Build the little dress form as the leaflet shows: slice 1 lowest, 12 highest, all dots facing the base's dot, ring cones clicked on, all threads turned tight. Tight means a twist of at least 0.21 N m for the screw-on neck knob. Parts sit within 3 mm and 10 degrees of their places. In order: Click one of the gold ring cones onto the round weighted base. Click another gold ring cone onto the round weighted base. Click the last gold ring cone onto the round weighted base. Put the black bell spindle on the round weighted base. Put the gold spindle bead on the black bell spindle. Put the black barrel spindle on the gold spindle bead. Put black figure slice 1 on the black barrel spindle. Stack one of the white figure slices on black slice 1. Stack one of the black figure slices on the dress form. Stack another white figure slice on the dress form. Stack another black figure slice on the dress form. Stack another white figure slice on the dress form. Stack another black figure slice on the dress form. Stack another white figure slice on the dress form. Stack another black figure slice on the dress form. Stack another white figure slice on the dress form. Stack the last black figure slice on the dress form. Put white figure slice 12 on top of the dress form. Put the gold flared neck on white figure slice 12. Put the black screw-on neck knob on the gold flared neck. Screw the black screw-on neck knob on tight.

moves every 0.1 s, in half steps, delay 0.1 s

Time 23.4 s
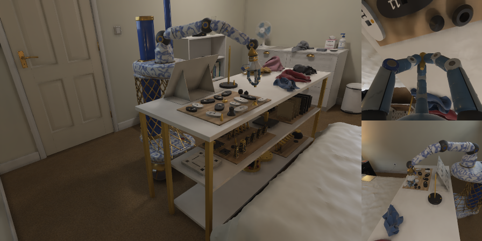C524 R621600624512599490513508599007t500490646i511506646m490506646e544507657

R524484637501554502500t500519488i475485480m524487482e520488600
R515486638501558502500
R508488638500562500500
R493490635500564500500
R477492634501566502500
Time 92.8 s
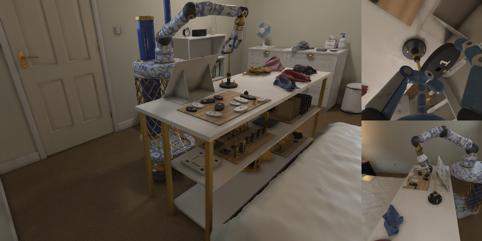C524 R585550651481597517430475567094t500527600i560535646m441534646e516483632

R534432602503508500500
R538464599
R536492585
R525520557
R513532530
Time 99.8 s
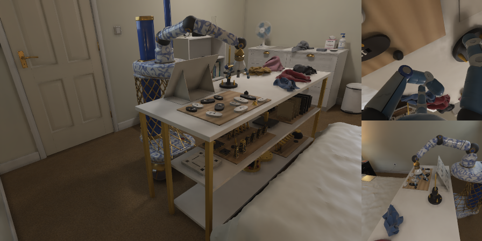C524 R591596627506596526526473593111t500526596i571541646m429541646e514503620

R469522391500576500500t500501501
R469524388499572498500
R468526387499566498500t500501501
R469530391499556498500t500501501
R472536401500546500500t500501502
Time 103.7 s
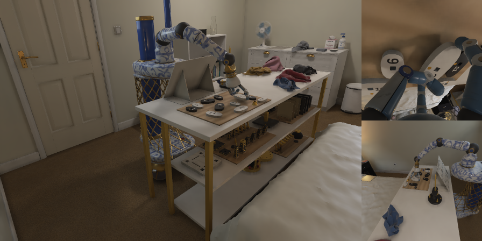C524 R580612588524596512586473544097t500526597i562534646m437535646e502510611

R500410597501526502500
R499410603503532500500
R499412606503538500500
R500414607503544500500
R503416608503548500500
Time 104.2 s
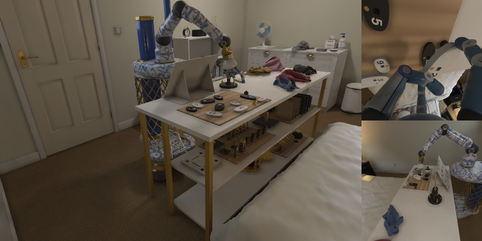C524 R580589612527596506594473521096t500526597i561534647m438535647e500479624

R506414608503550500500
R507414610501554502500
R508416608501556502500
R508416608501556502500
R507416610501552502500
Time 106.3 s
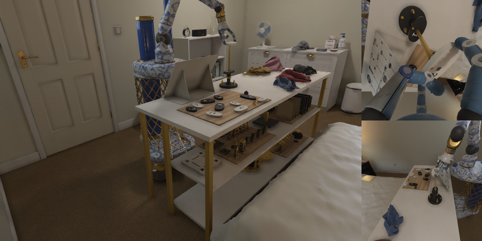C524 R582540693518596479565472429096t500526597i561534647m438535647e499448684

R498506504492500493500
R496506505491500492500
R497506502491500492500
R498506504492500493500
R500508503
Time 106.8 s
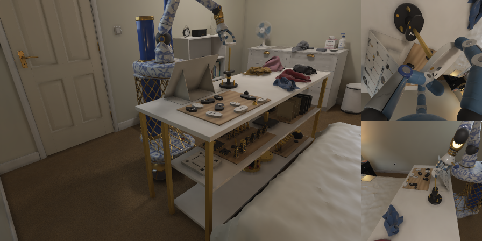C524 R582542693524593473563464431096t500526597i561534647m438535647e498447686

R498510501
R497512500499500498500
R500510500
R500510500
R500512500
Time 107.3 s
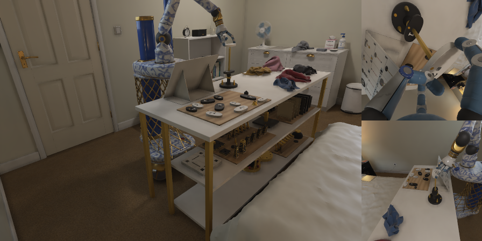C524 R582545694526592471562461432096t500526597i561534647m438535647e498448687

R499512498
R500512500
R500512500
R500510500
R500510500
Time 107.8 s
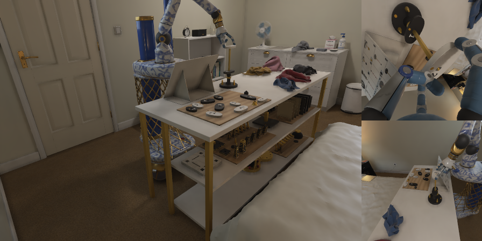C524 R582548694526592471562461432096t500526597i561534647m438535647e500448687

R500508500
hold
hold
R498500501
hold
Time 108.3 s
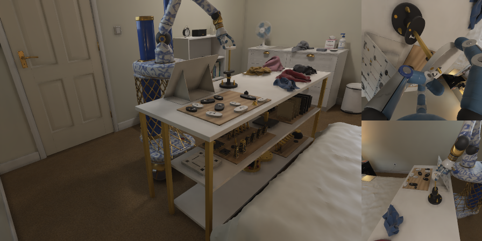C524 R582550694526592471562461432096t500526597i561534647m438535647e501449687

R500506500
R500520500
R500542500
R500570500
R500594500e554530502
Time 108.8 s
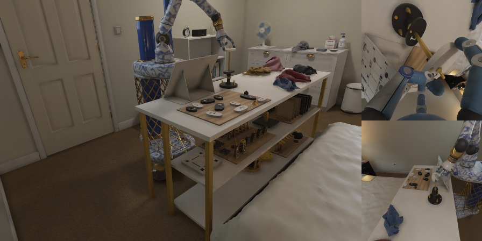C524 R582554694526592471562461432096t500526597i561534647m438535647e503450687

R500610500500500500500
R500614500
R498608501
R497588500
R497562500
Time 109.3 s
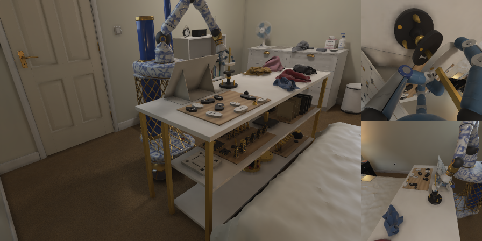C524 R582581694525592471562461432096t500526597i561534647m438535647e519460690

R500536500
hold
R500502500
hold
hold
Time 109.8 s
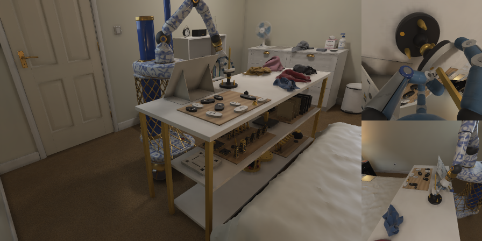C524 R582590693526592471562461432096t500526597i561534647m438535647e524464693

Ri500500502m500500502
Ri498499503m503498503
Ri495497503m505497503
Ri497499503m504498503
Ri500501502m501501502
Rt500500501i502504500m499504500
hold
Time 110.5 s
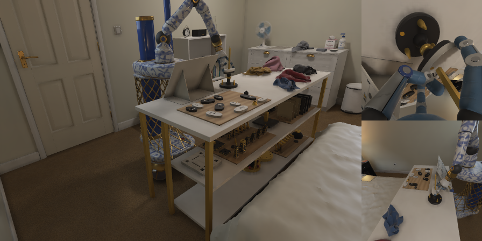C524 R582590693526592471562461432098t500526597i563535650m436535649e524464693

Rt500501502i508505496m493505496
Rt500501502i508504496m492504496
Rt500501501i505502498
Rt500499498m498501499
Rt500499498m501500501
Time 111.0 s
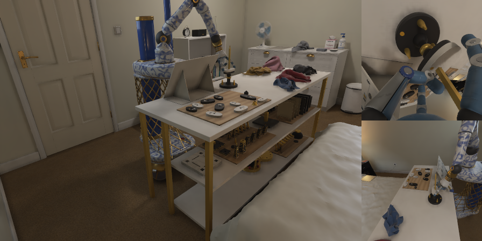C524 R582590693526592471562461432111t500527599i570540646m429541645e524464693

R498496501t500499498
R492482509
R485462516
R485428516
R490396507
R496376491t500500501
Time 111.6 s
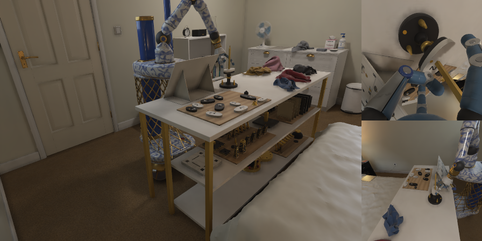C524 R579582696526592471562461432109t500526597i570540647m430540647e518460692

R498368474
R497372452t500501501
R494382432t500501501
R487404405t500501502
R480430386t500500501
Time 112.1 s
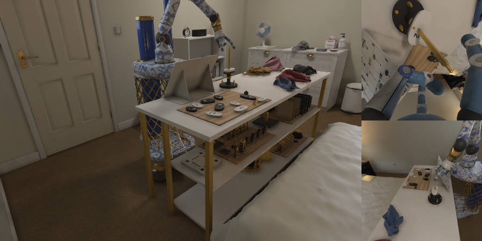C524 R578550687526592471562461432109t500527598i570540647m430540647e497447685

R473462370t500499498
R470488365500502503500t500499498
R467508365500508503500t500499498
R465524369501516502500
R463536370501526502500
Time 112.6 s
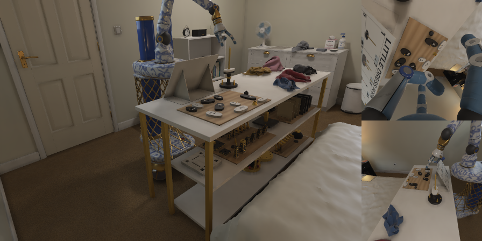C524 R572542655525593472561462430109t500527597i570540647m430540647e486444680

R463544373501532502500
R465552376502538503500
R465558379504542502500t500500501
R465564382504546502500
R463566383503548500500t500501501
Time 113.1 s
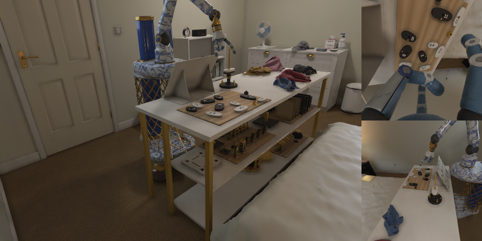C524 R562554623514594469539466414109t500526597i570540647m430540647e493447670

R465572386503548500500t500501501e550544430
R468578389503546500500t500501502e548554424
R471586394503546500500
R475592399503544500500t500499498
R484602408504540499500t500499498
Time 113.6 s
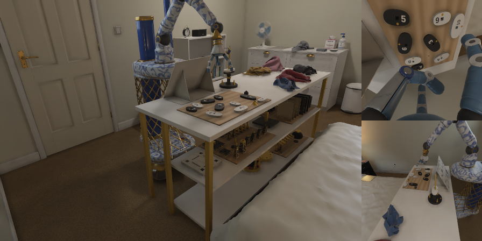C524 R553573594499596471501471404110t500527599i570540647m430540647e506460651

R492610416503534498500t500499498
R503612433500528497500t500499499
R511606452499520498500
R517586472499510498500
R516564488
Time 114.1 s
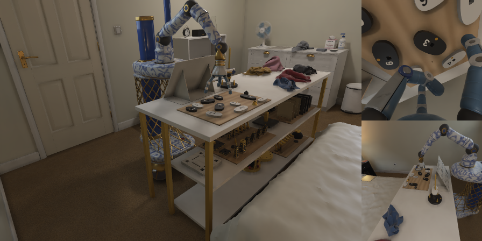C524 R551600574491596475474474407109t500526596i570540647m430540647e518484634

R510534497t500501501
R506512501
Rt500501502
hold
Rt500501502i498499500m501499500
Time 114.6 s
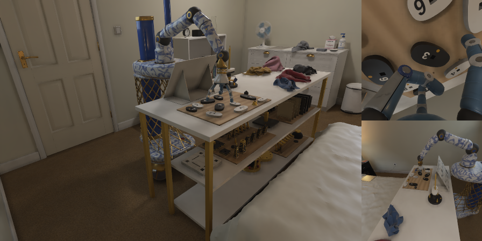C524 R553609572492596475473473408109t500527597i570540647m430540647e521491631

Ri490494503m510494503
Rt500499498i490494503
Rt500499498i490495502m510494502
Rt500499498i493496501m507496501
Ri494497500m506497500
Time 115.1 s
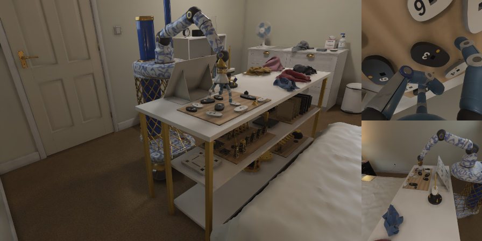C524 R553609572492596474473473408095t500527597i560534649m440535649e521491632

Rt500500499i494497500m506497500
Ri495497500m505497500
Rt500500501i495497499m505497499
Rt500500501i495497499m505497499
Rt500500501i495497499m505497499
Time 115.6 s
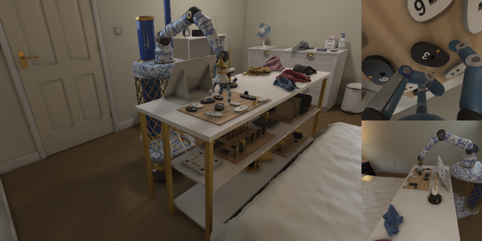C524 R553609572492596474473473408082t500527596i552530649m448530649e521491632

Rt500500501i495497499m505497499
Rt500501502i495497499m505497499
R500502500i495497499m505497499
R500516500t500501502i497498499m503498499
R500530500t500501502
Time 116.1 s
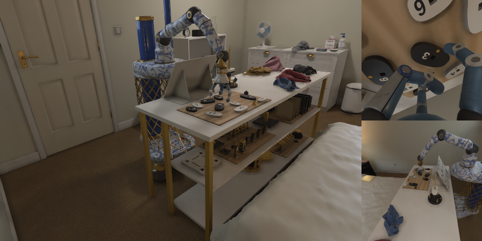C524 R553609572492596474473473408070t500527599i544525648m456526648e521491631

R500538500t500501502
R500536500t500500502
R500522500
Rt500500501
hold
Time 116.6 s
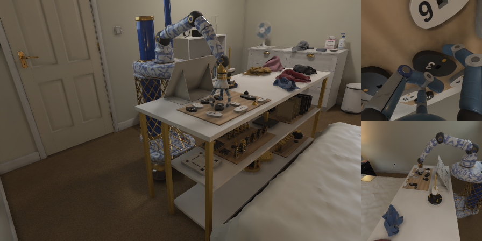C524 R554617572492596475473473408068t500528602i542524647m458525647e523497630

hold
Ri492495500m508495500
Ri489494500m511494500
Rm510494500
Ri492496500m508495500
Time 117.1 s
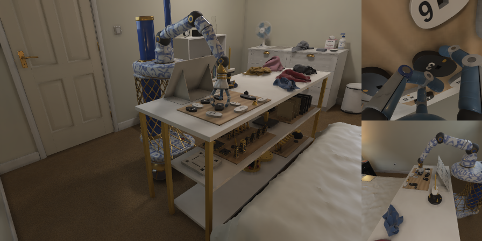C524 R554617572492596474473473408057t500528602i535520647m465520647e523497630

Ri493496499m507496499
Ri490495498m511494498
Ri487494497m513495497
Ri486496497m515496497
Ri485497496m516498496
Ri483499496m517499496
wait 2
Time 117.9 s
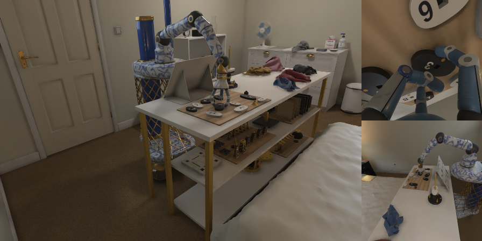C524 R554617572492596474473473408052t500529602i533516647m468517647e523497630

R501480502
R502456506500498500500
R507428527500490500500
R511414549500480500500
R518404571500464500500e470406547
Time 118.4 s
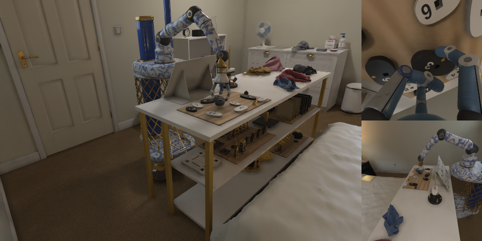C524 R555607576493596474477473406052t500528602i533517647m468517647e521490633

R519404586501452502500e460404550
R519408596501442502500e452408553
R520412597501434502500e447418549
R519418596501430502500e439428543
R518420594501426502500
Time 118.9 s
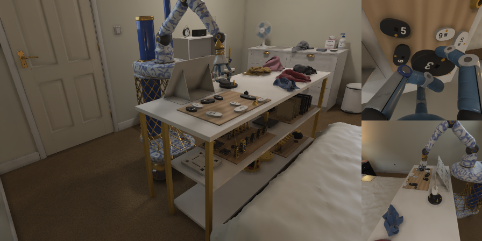C524 R560583599506596473523473407052t500528602i533517647m468517647e511466646

R518424591501422502500
R518426588501420502500
R518430588503420500500
R518430588503418500500
R520432587503416500500
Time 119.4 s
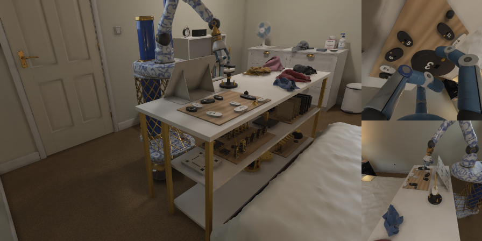C524 R564564622521596483578473443052t500529602i533517647m468517647e494452655

R521434589501416502500
R525436591501418502500
R529436593503420500500
R532438596503422500500e485500494
R535440601502424499500
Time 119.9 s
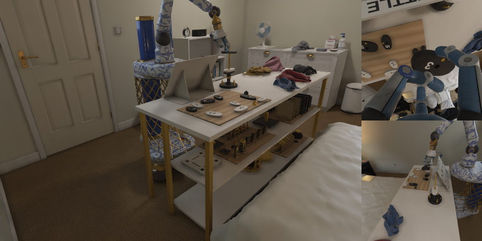C524 R570548646526597501596474509052t500529602i533517647m468517647e485448659

R540444607502428499500
R544450609503434500500
R542464603503444500500
R537482590503458500500
R524506562502474499500
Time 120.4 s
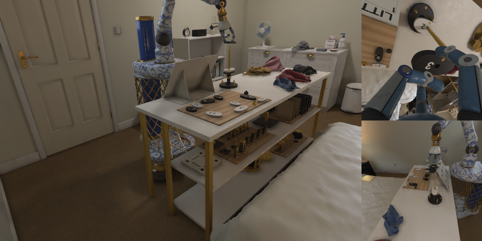C524 R580536673521597516576474560052t500528603i533517647m468517647e489450657

R513522535
R504518512
R500506503502500499500
R500500500
hold
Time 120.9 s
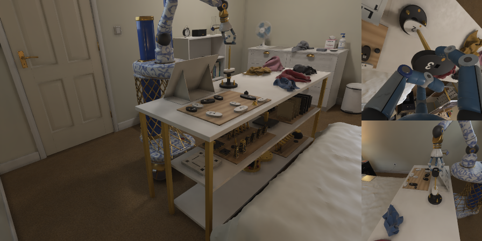C524 R582539680519596518571474566052t500529602i533517647m468517647e494452656

hold
R499502498503500498500
R498504497504500495500
R498506497504502495500
R497506500504502495500
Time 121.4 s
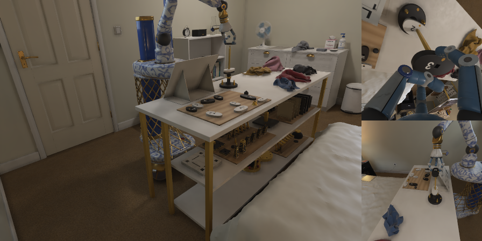C524 R583540680522596519570471565052t500529602i533517647m468517647e493452655

R497508500
R500510500
R500512500
R500512500502500499500
R500512500
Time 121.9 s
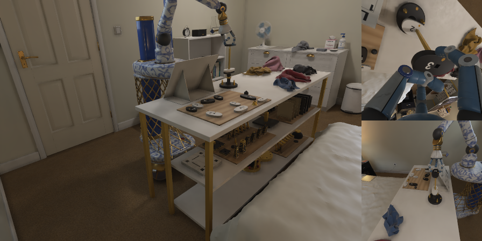C524 R582543680523595521570469564052t500528602i533517647m468517647e493452654

R500512500
R500512500
R498510501
R498510501
R500510500
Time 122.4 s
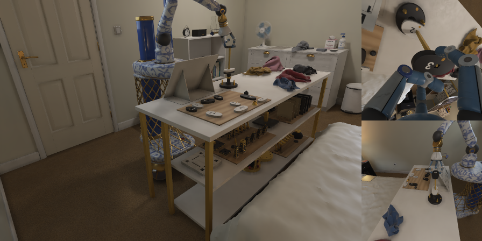C524 R582546680524595521570468564052t500528602i533517647m468517647e494453653

R500512497
R499510498
R500498500
hold
hold
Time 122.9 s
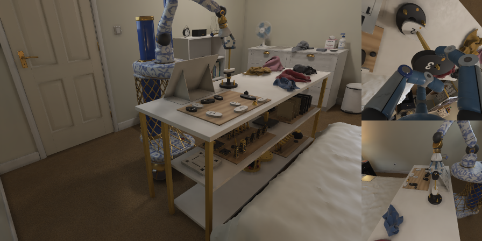C524 R582547680524595521570468564052t500529602i533517647m468517647e494453653

hold
hold
hold
R500514500
R500532500
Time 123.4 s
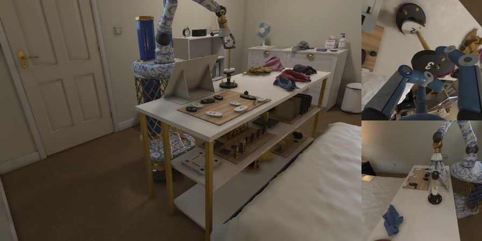C524 R582547680524595521570468564052t500529602i533517647m468517647e494453653

R500556500
R500578500
R500600500
R500610500
R500604500
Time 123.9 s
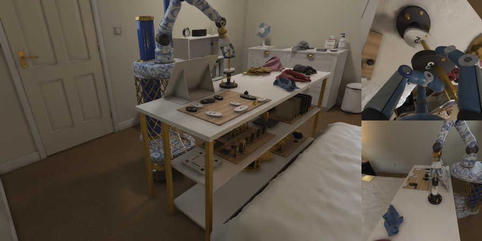C524 R582567680523595522570468564052t500528603i533516647m468517647e502458649

R500590500
R500566500
R500544500
R500520500
hold
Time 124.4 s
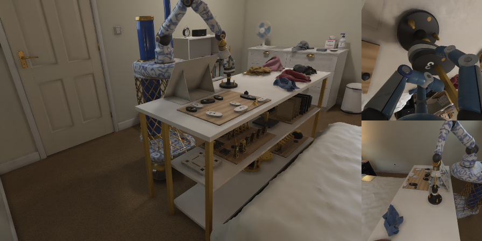C524 R582585680524595521570468564052t500529602i533516647m468517647e513467647

hold
hold
Ri508505500m492505500
Ri513508501m487508501
Ri513508501m487508501
Ri513508500m486508500
